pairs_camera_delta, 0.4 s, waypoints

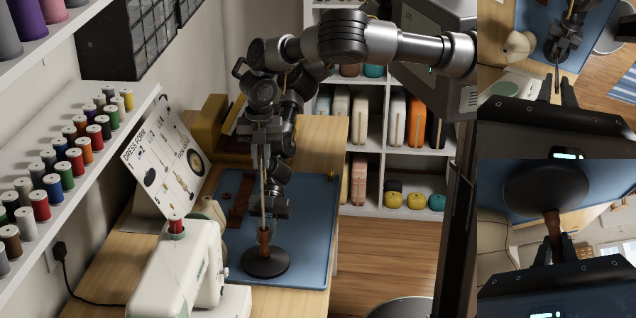R 70 219 1786, -17 88 -44, 97 7 -22, 21. L 57 10 1670, 5 87 50, 100 -1 -9, 17. Base. Camera 1167, -5 -87 -50

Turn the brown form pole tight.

R: position x=+0 y=+0 z=+0 rotation rx=+0.5 ry=+9.1 rz=+5.2 grip=-21 | L: position x=+1 y=-1 z=+0 rotation rx=-2.8 ry=-48.2 rz=-27.5 | base forward=+0 left=+0 turn_left=+0.0
